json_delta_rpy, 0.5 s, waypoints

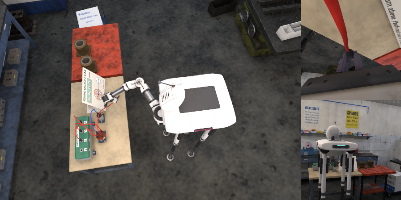R 656 -352 120, -29 -37 -88, 81 -58 -2, 18. Base. Camera 352 579 2018, -2 -42 -91, -99 12 -3

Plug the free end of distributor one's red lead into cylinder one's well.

{"arm": {"position": {"x": 2.4, "y": 197.4, "z": 46.6}, "rotation": {"roll": 15.2, "pitch": -10.5, "yaw": -21.6}, "grip": 0.00}, "base": {"forward": 0.1, "left": 0.0, "turn_left": 0.0}}
